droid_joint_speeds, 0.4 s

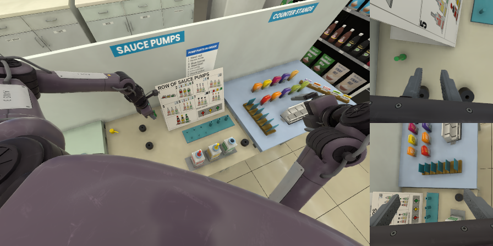R joints 7 -2 9 135 18 -102 24, 493 -288 1192, 64 0 -77, -58 -65 -49, 110. L joints 83 64 -118 92 -43 0 70, 474 337 919, 16 -17 -97, -74 -68 0, 31. Torso joints 885. Base. Camera 118 23 1579, 48 15 -87, 31 -95 0

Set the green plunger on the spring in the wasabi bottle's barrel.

[-0.02, -0.01, 0.00, 0.01, 0.00, 0.01, 0.00, 0.00, -0.22, -0.41, 0.01, -0.84, 0.22, 0.32, 0.17, 0.72, 0.005, 0.000, 0.000, 0.000]
